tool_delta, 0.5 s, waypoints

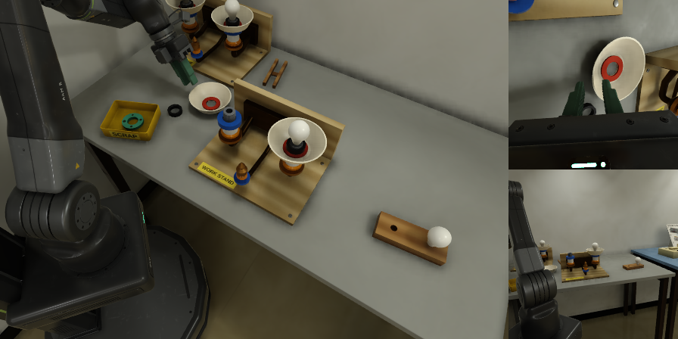R -174 603 722, 40 88 -25, 75 -47 -47, 26. Camera 661, 2 83 56, 100 -2 0

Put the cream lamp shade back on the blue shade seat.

R499500533499501499474
